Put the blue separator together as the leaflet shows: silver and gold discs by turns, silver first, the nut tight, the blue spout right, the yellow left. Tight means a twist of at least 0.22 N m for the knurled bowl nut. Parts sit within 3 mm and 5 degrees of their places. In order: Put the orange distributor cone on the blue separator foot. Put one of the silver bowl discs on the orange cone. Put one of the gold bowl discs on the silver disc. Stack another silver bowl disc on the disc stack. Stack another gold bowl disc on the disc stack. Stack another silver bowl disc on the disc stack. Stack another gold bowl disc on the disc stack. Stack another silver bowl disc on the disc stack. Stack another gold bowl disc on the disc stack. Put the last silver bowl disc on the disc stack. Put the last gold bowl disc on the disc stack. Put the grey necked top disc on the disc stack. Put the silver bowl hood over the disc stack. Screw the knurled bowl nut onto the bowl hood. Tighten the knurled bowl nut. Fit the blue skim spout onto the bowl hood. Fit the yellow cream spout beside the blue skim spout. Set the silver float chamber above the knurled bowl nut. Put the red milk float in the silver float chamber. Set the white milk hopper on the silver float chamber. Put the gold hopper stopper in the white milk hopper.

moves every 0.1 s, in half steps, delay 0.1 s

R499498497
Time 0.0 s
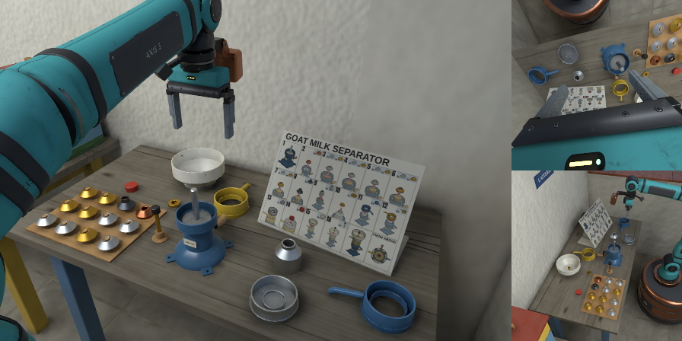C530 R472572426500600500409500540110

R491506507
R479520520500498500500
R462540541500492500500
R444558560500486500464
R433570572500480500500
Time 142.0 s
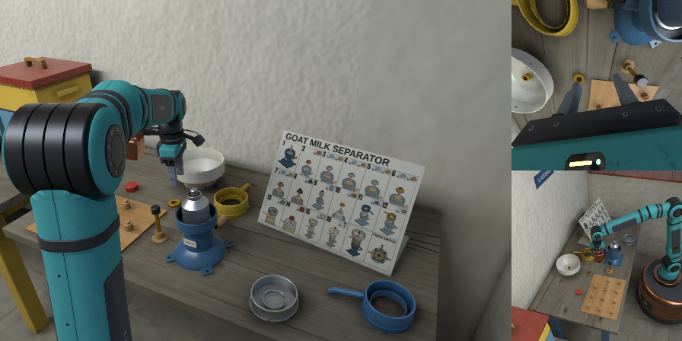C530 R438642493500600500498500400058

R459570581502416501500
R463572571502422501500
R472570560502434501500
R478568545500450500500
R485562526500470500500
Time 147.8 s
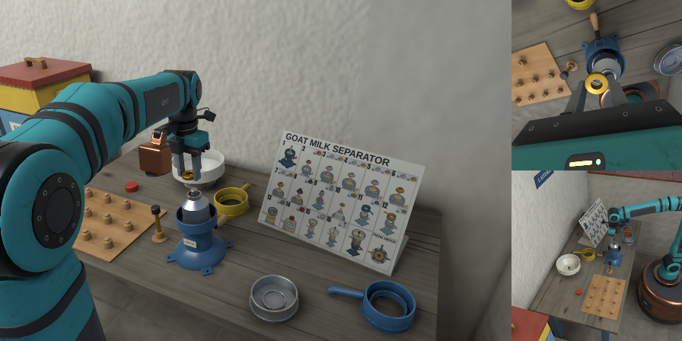C530 R456618457500600501589501455039

R509524482
hold
hold
hold
hold
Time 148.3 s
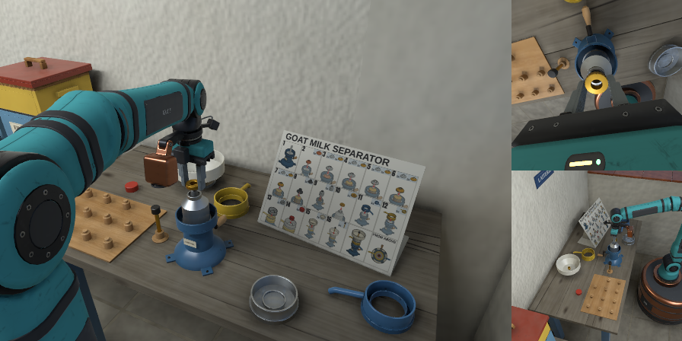C530 R459622453500600500591500458039

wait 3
R499498497
hold
hold
R500504500
R500510500
R502518501
R500518500
R501514498
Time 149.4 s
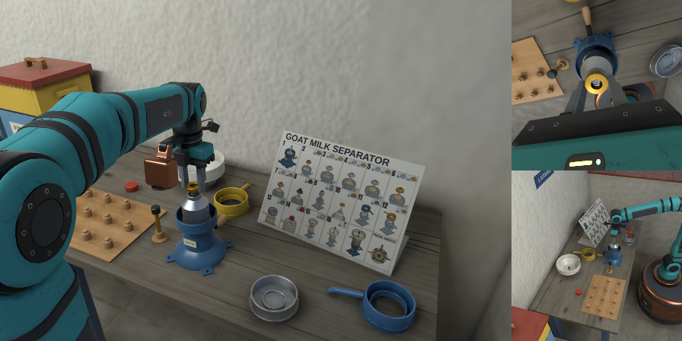C530 R459624453500600500591500458039

hold
hold
hold
R503498499500540500500
R503498499500582500500
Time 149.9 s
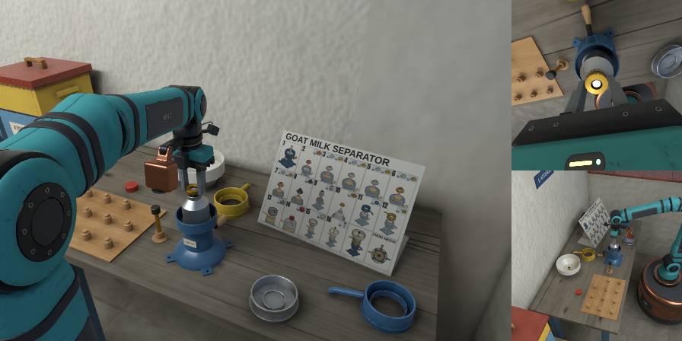C530 R458626453500600500589500454039

R503498499500620500500
R503498499500636500500
R503498499501644498500
R503498499501646498500
R503498499500648500500
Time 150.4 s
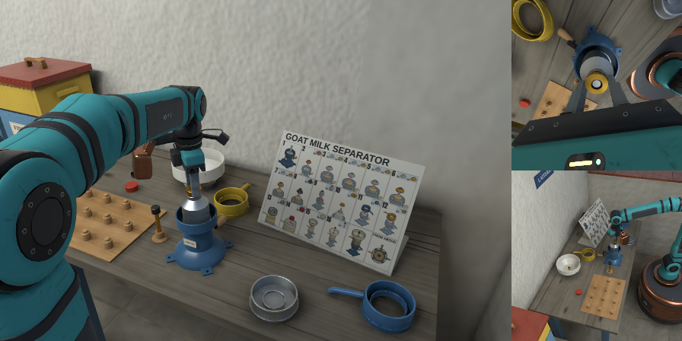C530 R458626453500600500528500404039

R503498497500648500500
R503498497500648500500
R503498497500648500500
R503498497500648500500
R503498497500650500500
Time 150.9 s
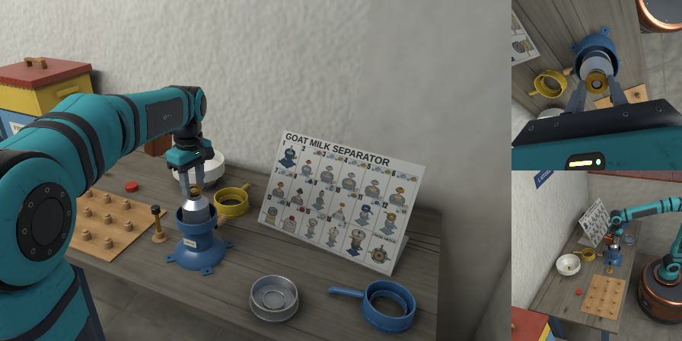C530 R458626453500600500425500434039

R501498496500650500500
R501498496500650500500
R501498496500648500500
R501498496500648500500
R501498496500648500500
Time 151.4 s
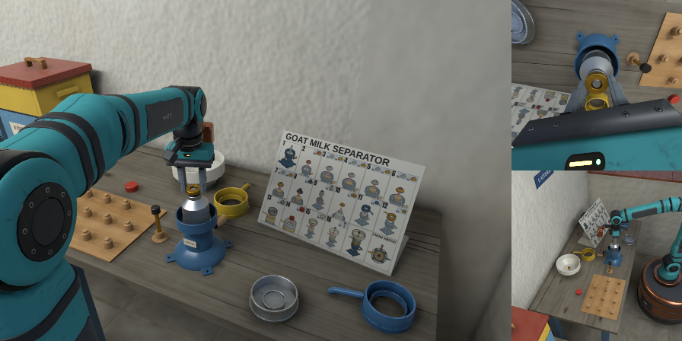C530 R459626453500600500403500523039

R501498496500648500500
R501498496500648500500
R501498496500648500500
R501498496500648500500
R501498498500648500500
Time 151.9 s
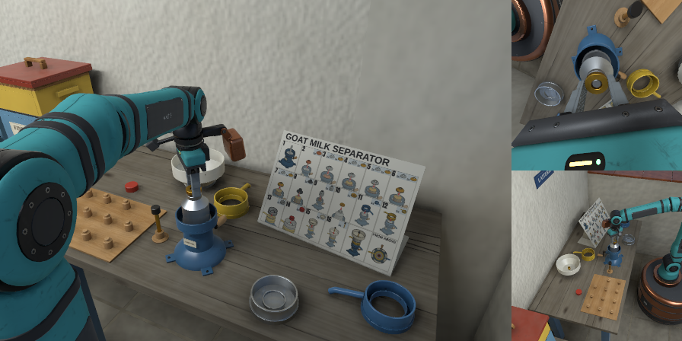C530 R459626453500600500481500598039

R499498497500648500500
R501498498500648500500
R501498498500646500500
R501498498500646500500
R501498498500640500500
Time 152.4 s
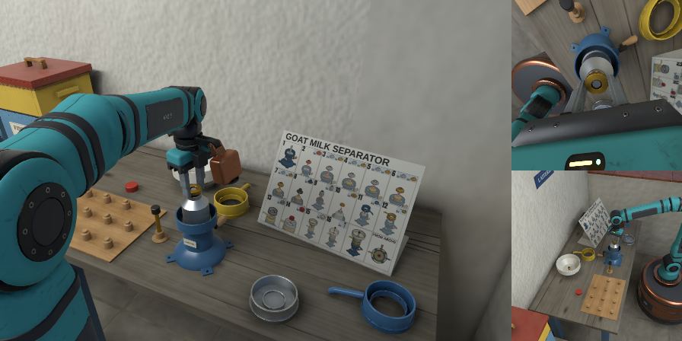C530 R459626453500600500568500573039

R501498498500628500500
R501498498500590500500
R501498498500550500500
hold
hold
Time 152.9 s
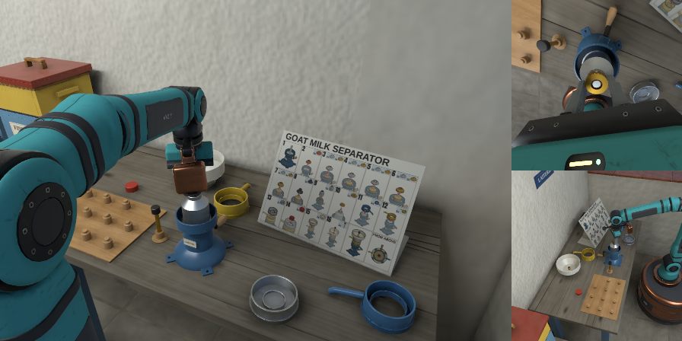C530 R459626453500600500599500513039

hold
hold
R501498498500498500510
R501498498500498500508
hold
hold
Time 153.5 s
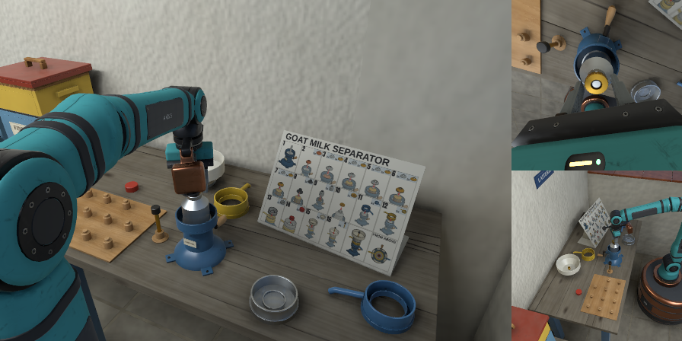C530 R459626453500600500599500512047

R500498500500478500500
R500498500500438500500
R501498498500398500500
R501498498502370501500
R499498497502358501500
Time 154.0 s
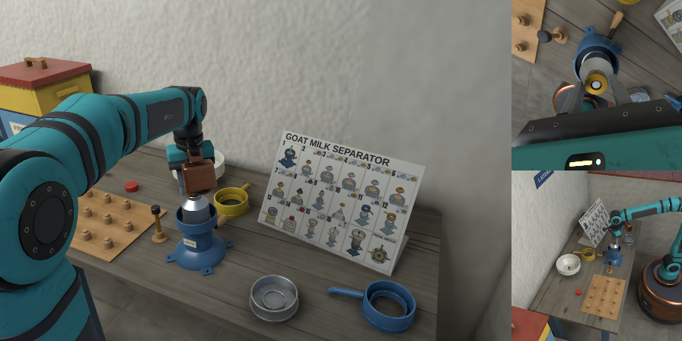C530 R459626453500600500589500546047

R499498497502354501500
R499498497501354498500
R501498498501354498500
R501498498500352500500
R501498498500352500500
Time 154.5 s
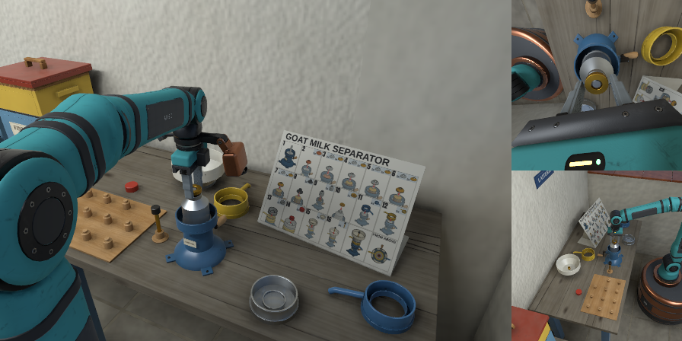C530 R459626453500600500506500600047

R501498498500352500500
R499496497502354501500
R499496497502354501500
R499498497502354501500
R501498498500352500500
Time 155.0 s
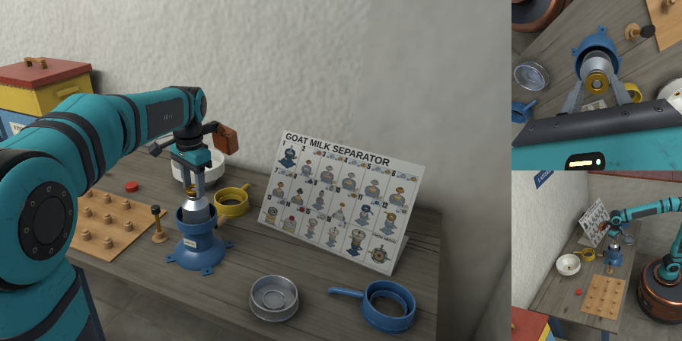C530 R459626453500600500417500556047

R501498498500352500500
R501498498500352500500
R501498498499354502500
R501498498499354502500
R501498498499354502500
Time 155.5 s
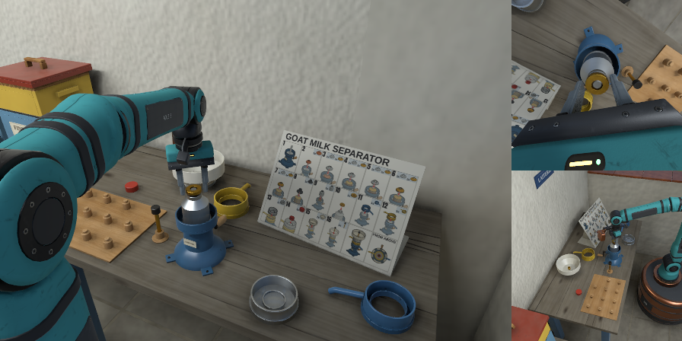C530 R459626453501600500406500465047

R499498497500352500500
R499498497500352500500
R499498497500352500500
R501498498499354502500
R501498498499354502500
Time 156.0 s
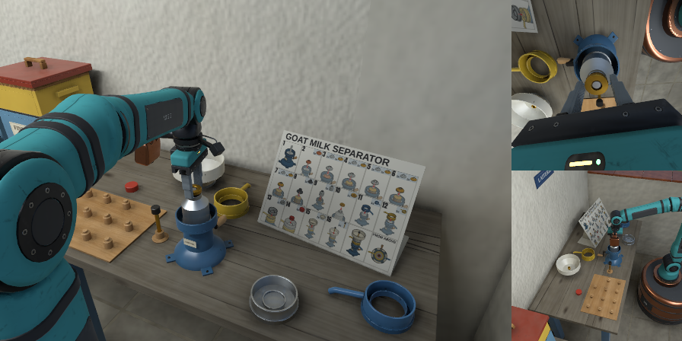C530 R459626453500600500493500400047

R501496498500354500500
R501498498500356500500
R501498498500360500500
R500498500500386500500
R498498499500428500500
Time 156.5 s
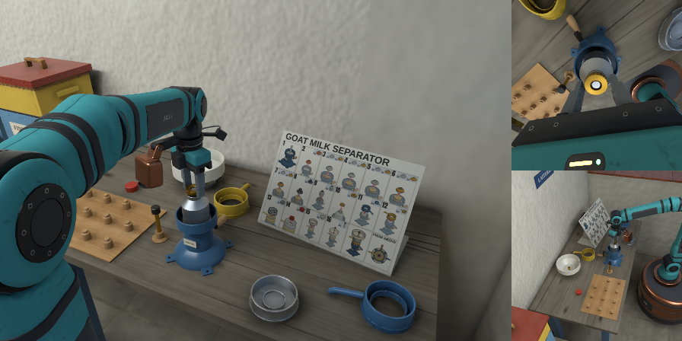C530 R459626453500600500575501434047

hold
R499498497
R501498498498498499460
R501498498500500500460
R501498498500500500460
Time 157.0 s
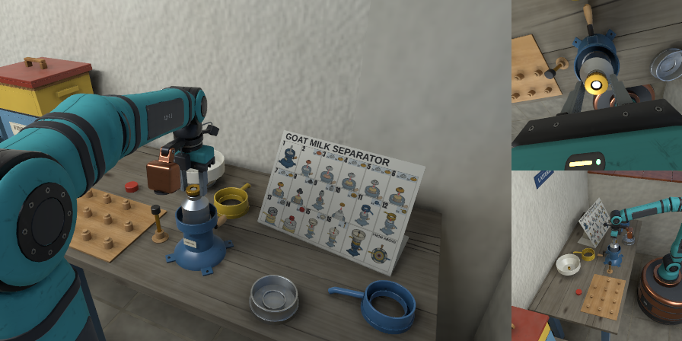C530 R458626453500600500592500461039

hold
R501498498501524498500
R501498498501564498500
R501498498500604500500
R501498498500628500500
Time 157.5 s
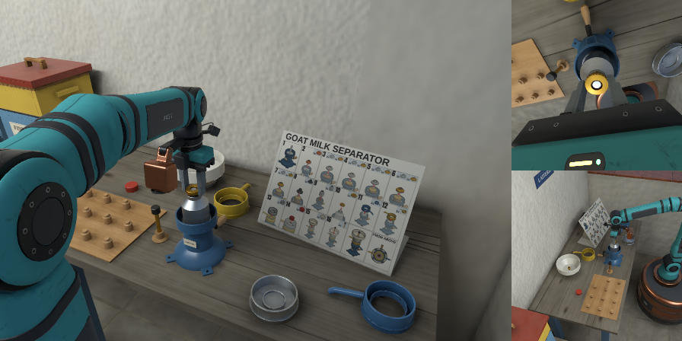C530 R458626453500600500587500451039

R501498498500640500500
R501498498500646500500
R501498498500648500500
R501498498500648500500
R501498498500646500500
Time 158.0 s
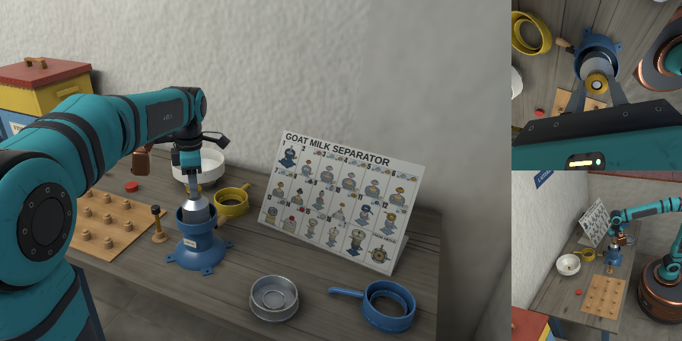C530 R458626453500600500498500400039

R501498498500646500500
R501498498500646500500
R501498498500648500500
R501498498500648500500
R501498498500648500500
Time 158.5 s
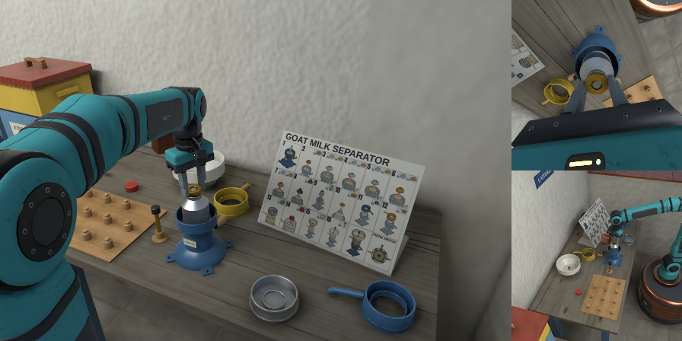C530 R459626453500600500419500442039

R501498498500646500500
R501498498500646500500
R501498498500646500500
R501498498500648500500
R501498498500648500500
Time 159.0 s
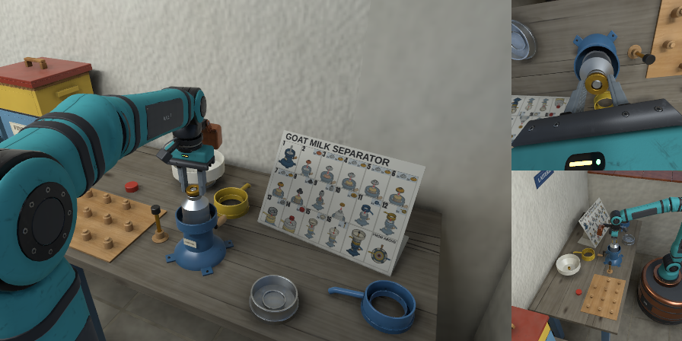C530 R459626453500600500413500550039

R501498498500648500500
R501498498500648500500
R501498498500646500500
R501498498500646500500
R501498498500646500500
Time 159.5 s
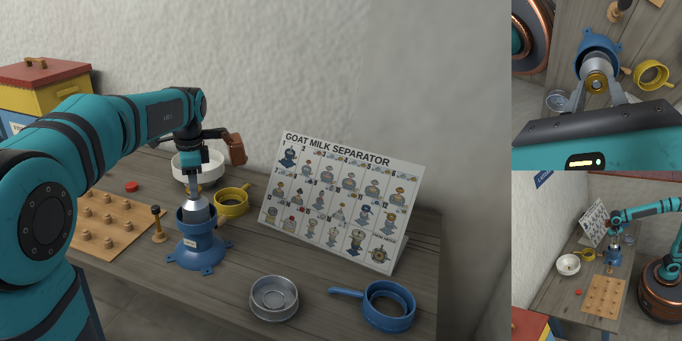C530 R459627453500600500490500599039

R501498498500648500500
R501498498500648500500
R501498498500646500500
R501498498500640500500
R501498498500614500500
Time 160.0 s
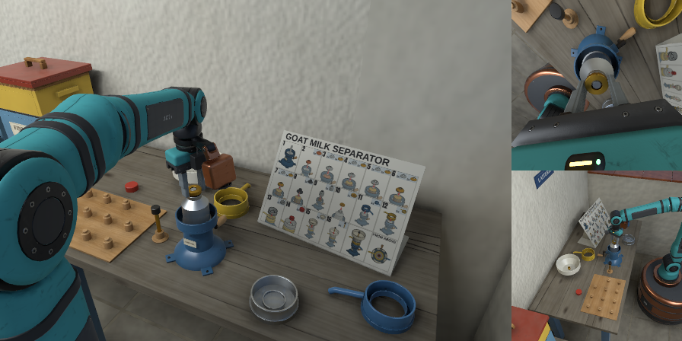C530 R459627453500600500581500559039

R501498498500572500500
hold
hold
hold
hold
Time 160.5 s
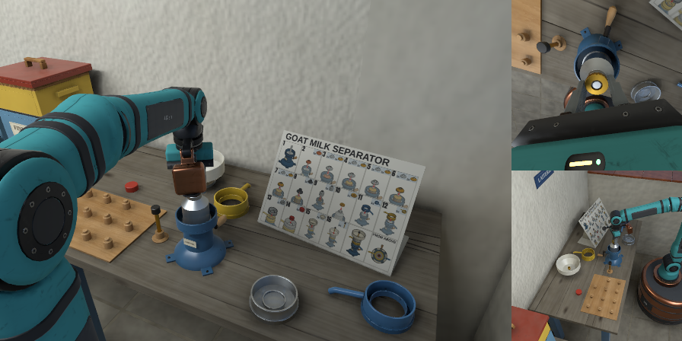C530 R458627453500600500599500512039

R501498498500500500510
R501498498500500500508
hold
hold
R501496498500492500500
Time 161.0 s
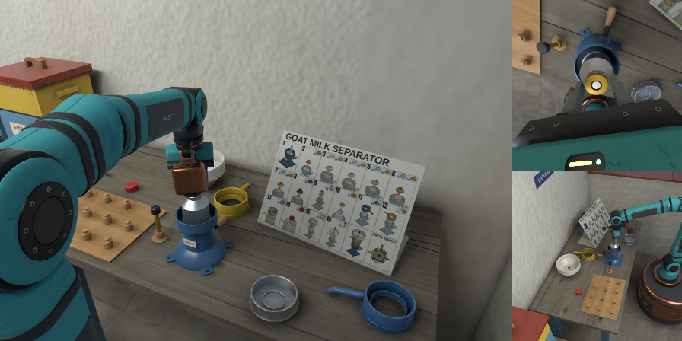C530 R459627453500600500599500512047

R501496498500458500500
R501498498500416500500
R499498497500382500500
R499498497500364500500
R499498497500356500500
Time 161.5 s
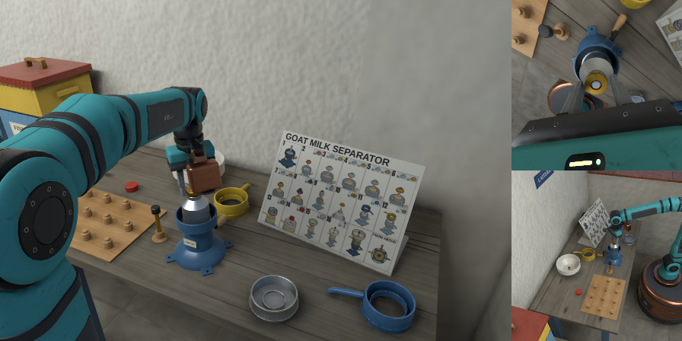C530 R459627453500600500589501547047

R501498498502354501500
R501498498502354501500
R501498498503354499500
R499498497503352499500
R499498497503352499500
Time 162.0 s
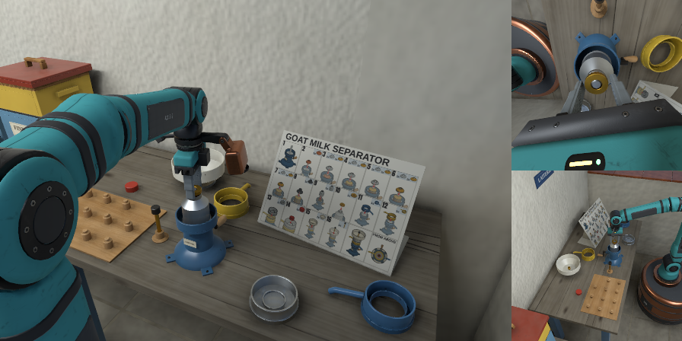C530 R459627453500600500496500600047

R499498497500352500500
R501496498500354500500
R501496498500354500500
R501498498500354500500
R501498498500352500500
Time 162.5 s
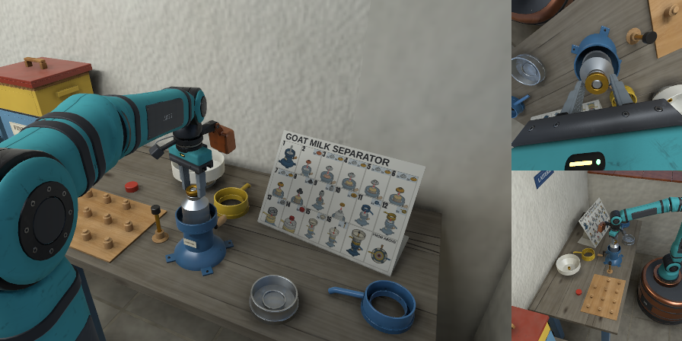C530 R459626453500600500412500547047

R501498498500352500500
R501498498499352502500
R499498497499354502500
R499498497499354502500
R499498497501354503500
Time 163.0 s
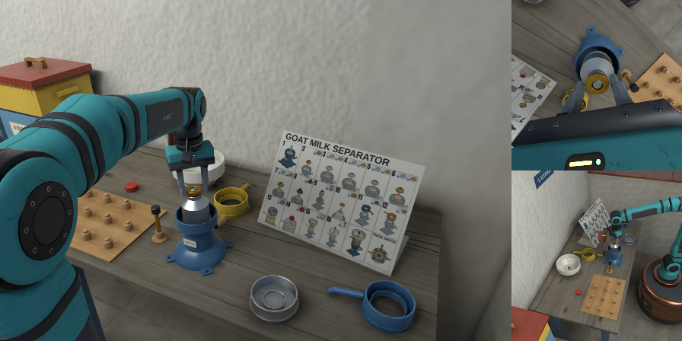C530 R459627453500600500410500456047

R501498498502352501500
R501498498500352500500
R501498498500352500500
R501498498498354499500
R501498498500354500500
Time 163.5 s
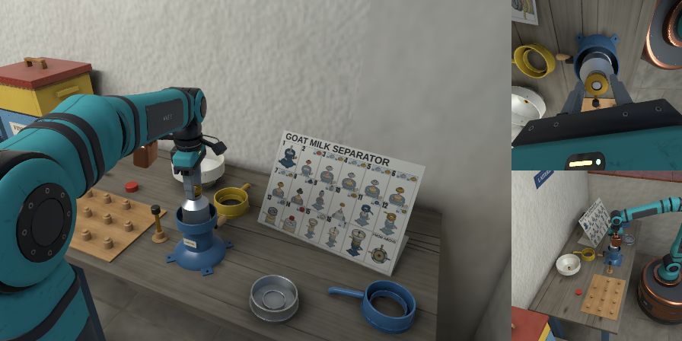C530 R459627453500600500493500400047

R501496498500354500500
R499496497500358500500
R499498497498368499500
R499498497498406499500
hold
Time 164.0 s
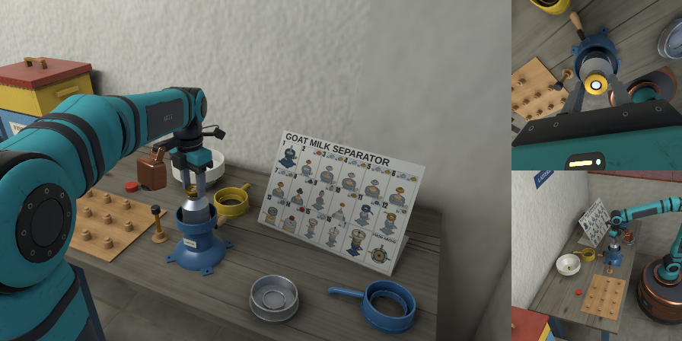C530 R459626453500600501581500441047

hold
R501498498500496500460
R500498500500500500460
R500498500500500500460
hold
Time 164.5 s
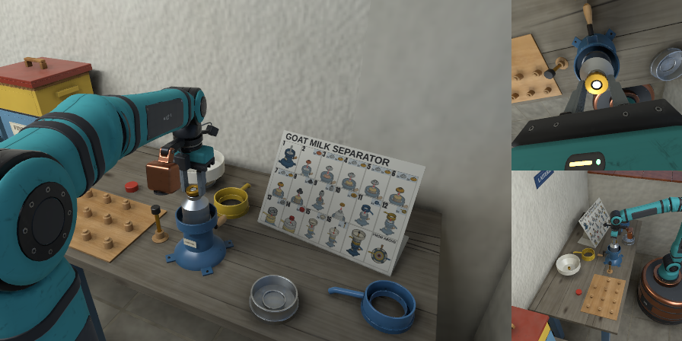C530 R458627453500600500592500461039

R501498498500508500500
R501498498500542500500
R501498498500584500500
R503498499500620500500
R503498499500638500500
R503498499500644500500
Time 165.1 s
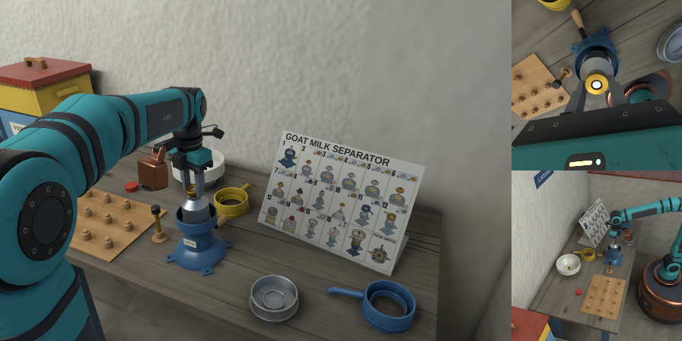C530 R458627453500600500565500424039

R503498499500648500500
R503498499500648500500
R503498499500650500500
R503498497500648500500
R503498497500650500500
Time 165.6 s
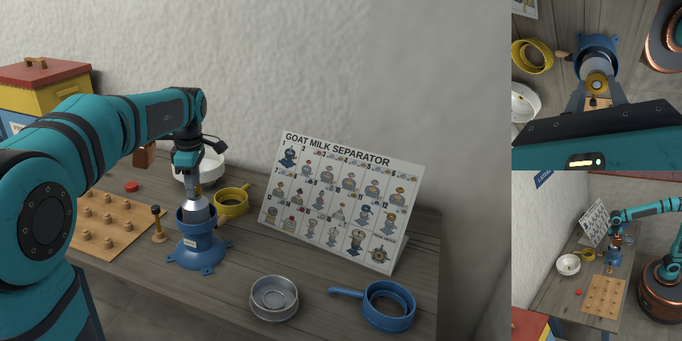C530 R458627453500600500479500402039

R501498496500648500500
R501498496500650500500
R501498496500648500500
R501498496500650500500
R501498496500648500500
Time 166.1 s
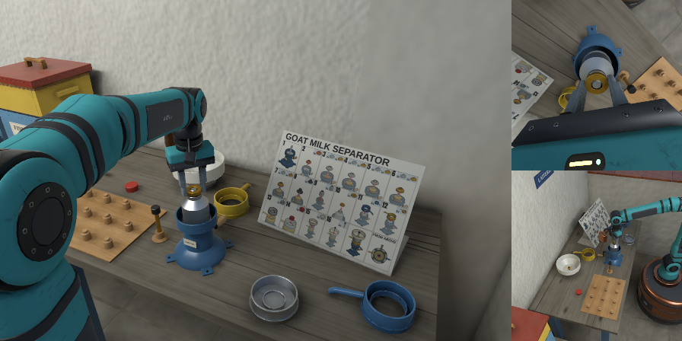C530 R458627453500600500402500479039

R501498496500650500500
R501498496500648500500
R501498496500650500500
R501498496500648500500
R501498496500648500500
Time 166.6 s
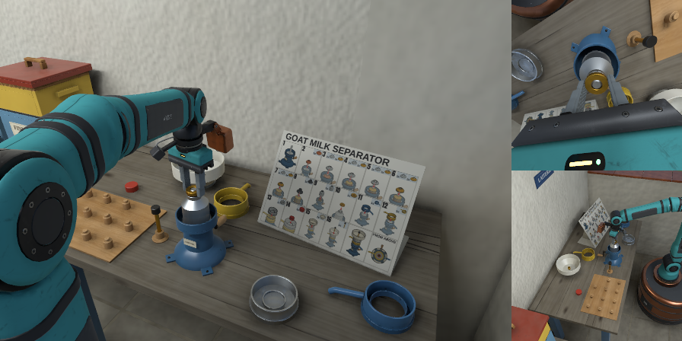C530 R459627453500600500433500574039

R501498496500648500500
R501498498500650500500
R501498498500650500500
R501498498500648500500
R501498498500648500500
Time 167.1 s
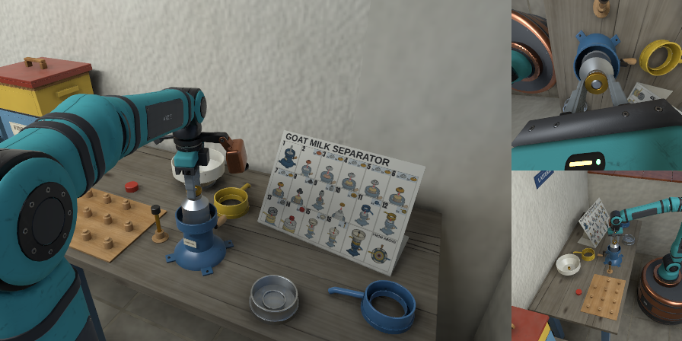C530 R459627453500600500531500595039

R501498498500646500500
R501498498500642500500
R501498498500632500500
R501498498500594500500
hold
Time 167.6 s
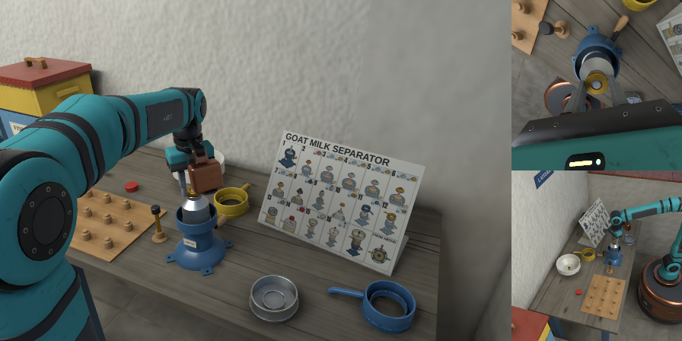C530 R459627453500600500597500526039

hold
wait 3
R501498498500500500510
R501498498500500500508
hold
hold
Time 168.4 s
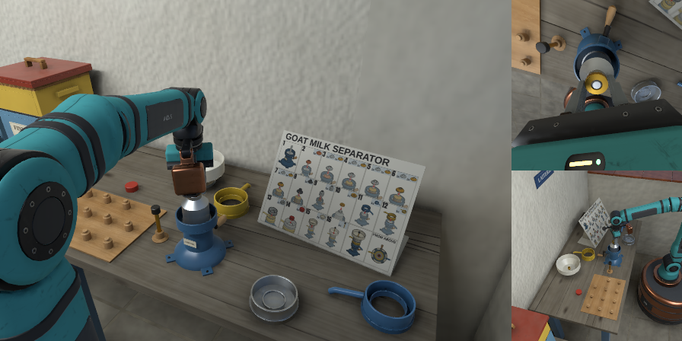C530 R459627453500600500599500512039

hold
hold
R501498498500478500500
R501498498500438500500
R501498498500396500500
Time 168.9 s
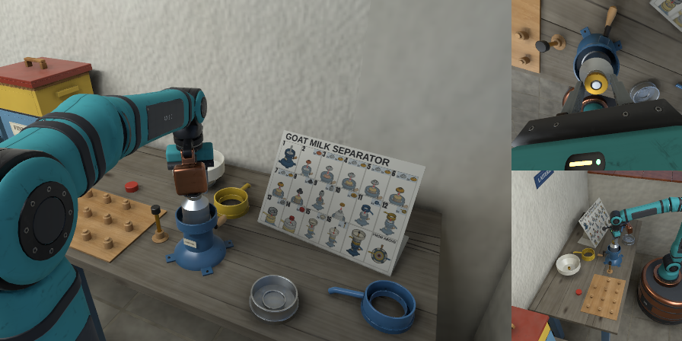C530 R459627453500600500597500523047

R499498497502370501500
R499498497502358501500
R499498497500354500500
R501498498500354500500
R501498498500354500500
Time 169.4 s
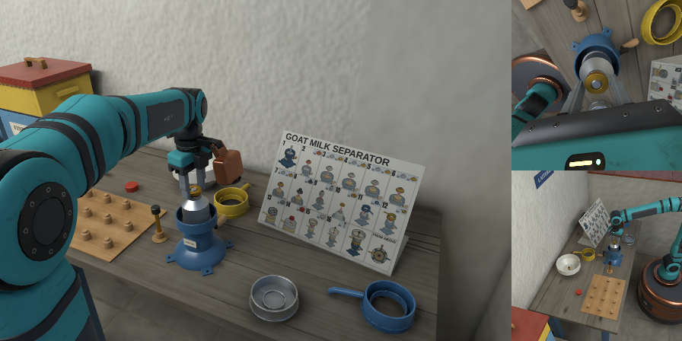C530 R459627453500600500546500589047

R501496498502354501500
R499496497502352501500
R499496497502352501500
R499498497503352499500
R501498498502354501500
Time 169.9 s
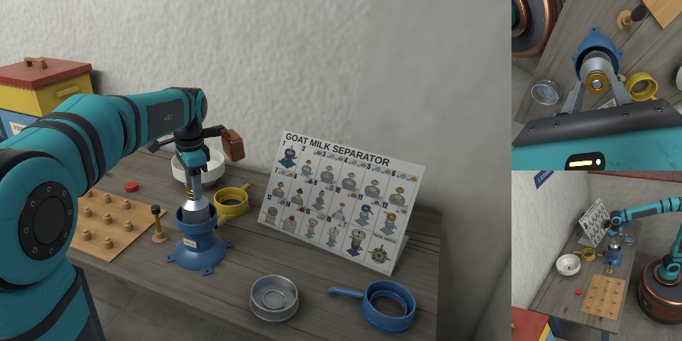C530 R459627453500600500438500578047

R501498498500354500500
R501498498500354500500
R501498498500352500500
R501498498502352501500
R501498498502352501500
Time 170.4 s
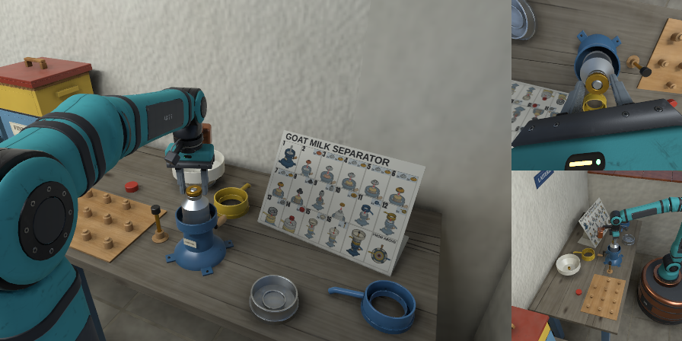C530 R459627453500600500401500486047

R501498498500354500500
R499498497500354500500
R499498497500354500500
R499498497499352502500
R501498498499352502500
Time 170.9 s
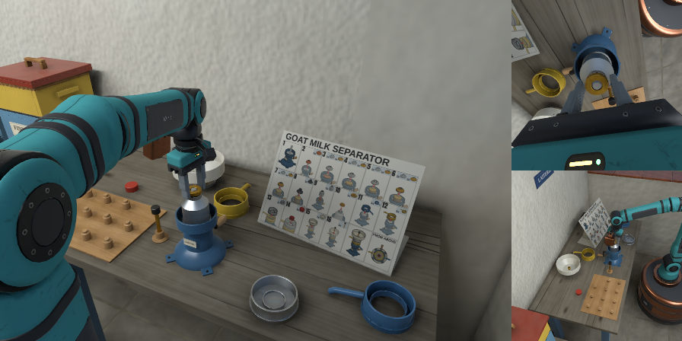C530 R459627453500600501462501407047

R500498500500352500500
R500498500500354500500
R501498498500354500500
R501498498498356499500
R501498498498360499500
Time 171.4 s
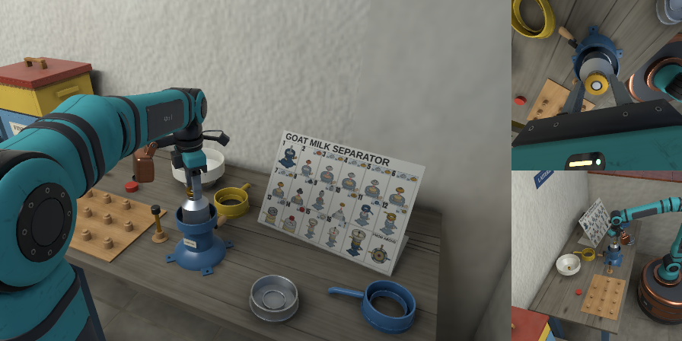C530 R459627453500600501552501415047

R499498497500386500500
R499498497500428500500
hold
hold
R501496498500498500460
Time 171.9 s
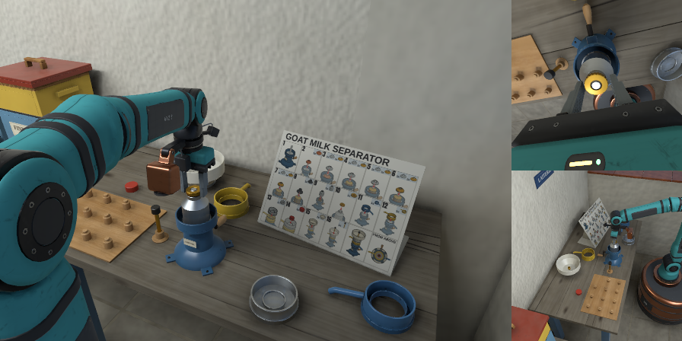C530 R459627453500600500592500461047

R501496498500500500460
R501498498500500500460
R501498498500502500490
R501498498500524500490
R501498498500564500490
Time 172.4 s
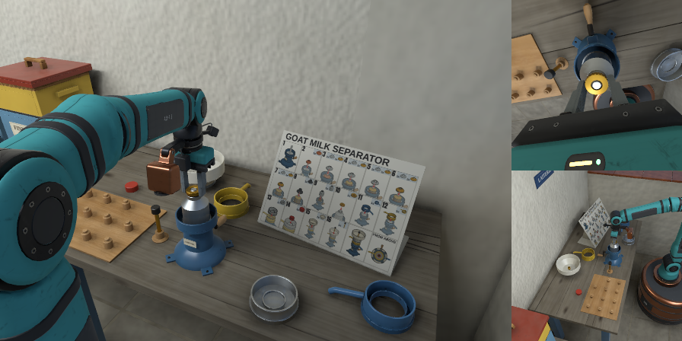C530 R458627453500600500591500459039

R501498498500602500500
R501498498500630500500
R501498498500642500500
R501498498500646500500
R501498498500648500500
